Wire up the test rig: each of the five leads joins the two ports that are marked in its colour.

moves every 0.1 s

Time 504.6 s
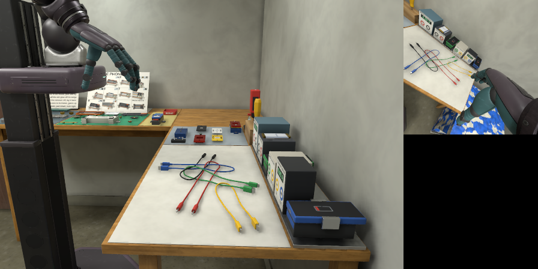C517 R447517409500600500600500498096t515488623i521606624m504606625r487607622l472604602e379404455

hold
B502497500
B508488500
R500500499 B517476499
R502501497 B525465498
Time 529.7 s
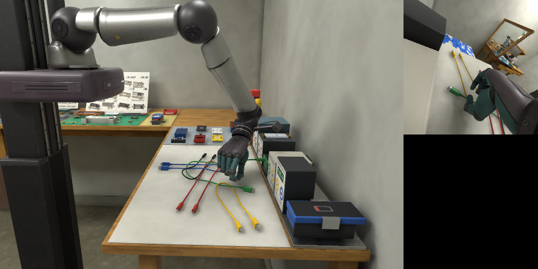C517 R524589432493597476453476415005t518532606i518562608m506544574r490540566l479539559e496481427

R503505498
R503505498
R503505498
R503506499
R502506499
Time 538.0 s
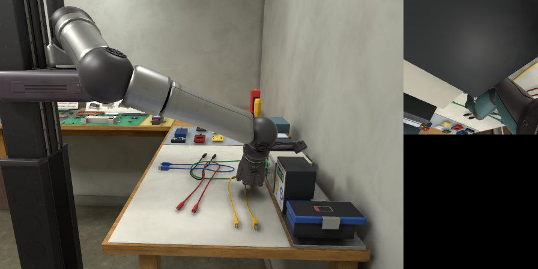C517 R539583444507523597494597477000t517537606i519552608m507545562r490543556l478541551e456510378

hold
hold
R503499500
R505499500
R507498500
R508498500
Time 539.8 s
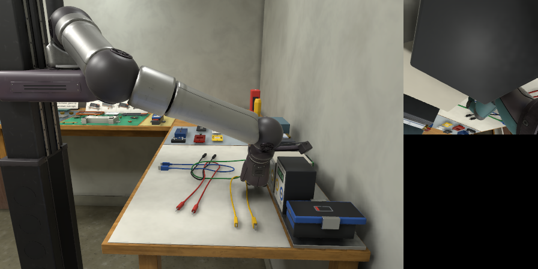C517 R542583444507523597493597477000t515538606i519552609m507545562r490543556l478541551e458510380

R508498500
hold
hold
R503498500
R499498500
R498498500t503506497i501494495m500500503r500499502l500499501
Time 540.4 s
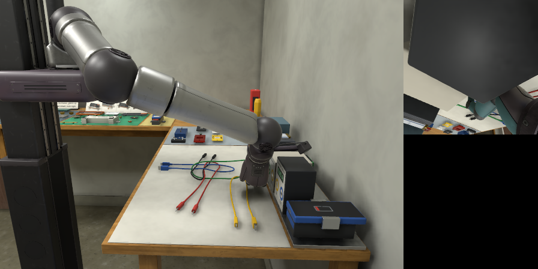C517 R542583444508523597494597477000t516538606i520552608m507545562r490543556l478541551e458510379

Rt502500499i499502498m500499506r500497506l501499503
Rt501495500i498508499m500499510r500497508l501498507
R499499500t501494501i498509500m500499508r500499507l500499505
Ri498507501m500500506r500500504
Rt500498500i499503500r500500502l500500502
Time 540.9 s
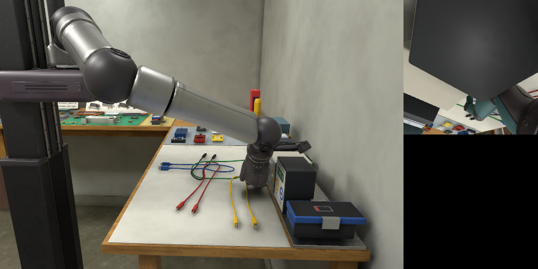C517 R542583444508523597494597477005t518532607i518562608m507543574r490540565l478539557e457510379

hold
Ri500499500r500500501
Rl501500501
hold
Rl500500501
hold
R499497495
R498494487
R495489480498501501500
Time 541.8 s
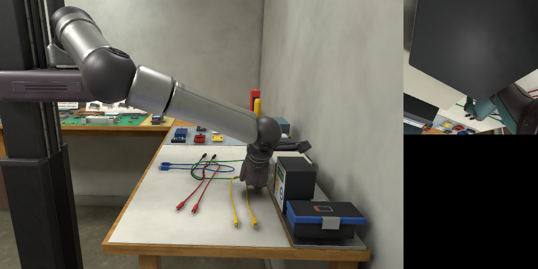C517 R541583443507524597494597477005t517532606i518561608m507544575r490540566l478539559e456509378

R490484479494504501500
R484479483490507502500
R478474489485510503500
R474474491481513505500
R472476488478516507500
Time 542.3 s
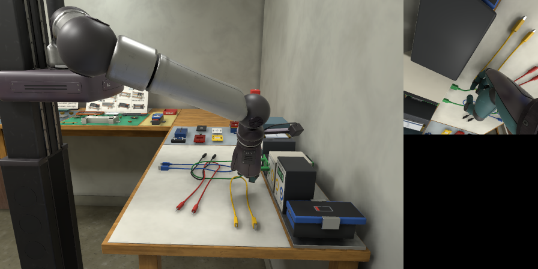C517 R535574435517539590487592462005t517532606i518561608m507544575r490540566l478539559e450494371

R474481482476518508500i500501500
R479486474474519510500
R484491470473519511500
R489495467473519512500
R491498467474518513500
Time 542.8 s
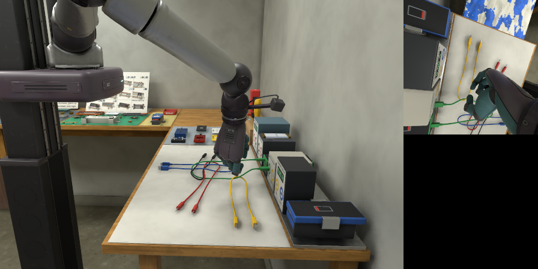C517 R527570422530573562461568438005t517532606i518562608m507544575r490540566l478539559e454466374

R493500467474518514500
R495503466474518515500
R497506466475518515500
R498511468477517516500
R500516470479515516500
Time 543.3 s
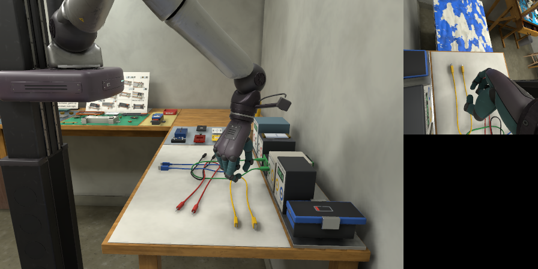C517 R525573406523595523432532434005t517532606i518562608m507544575r490540566l478539559e468460387

R502522475482513515500
R505526480484511513500
R505527486487509511500
R506526489491507508500
R505523491494504505500
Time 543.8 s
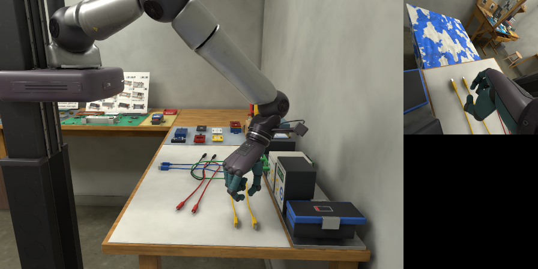C517 R526584396505600498419503442005t517532606i518562608m507544575r490540566l478539559e481473397

R504520492497502503500
R502514495
R501508497
hold
hold
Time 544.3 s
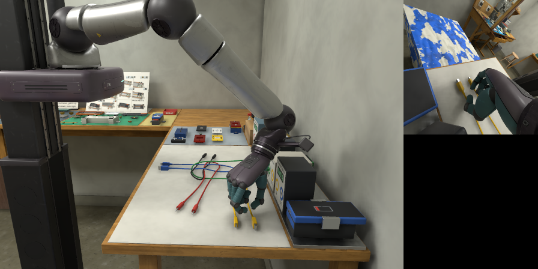C517 R528590394502600496418499443005t517532606i518562608m507544575r490540566l478539559e484480400

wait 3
R501503499500500499500
R502506499
R503510498
R502510498
R501509498
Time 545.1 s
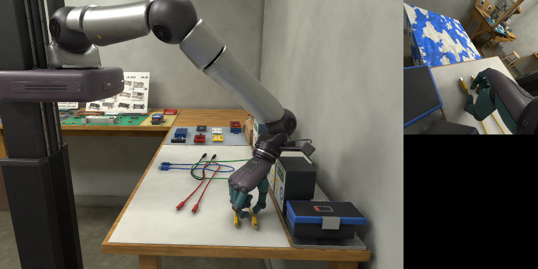C517 R529593393503600496418500443005t517532606i518562608m507544575r490540566l478539559e484483401

R499507499
R499504500
R499503500
hold
hold
